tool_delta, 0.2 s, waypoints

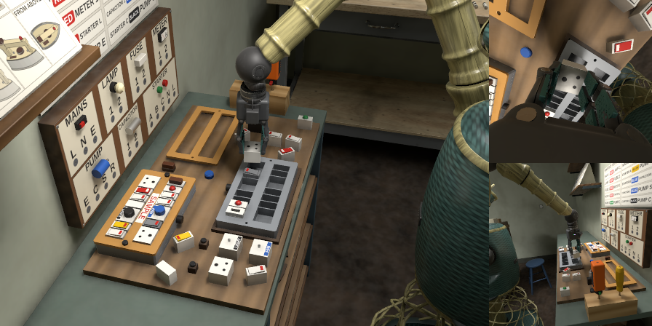R 15 831 1145, -1 100 0, 100 1 -5, 43. Camera 965, 0 62 79, 100 1 0

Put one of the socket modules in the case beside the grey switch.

R507506504500500520487
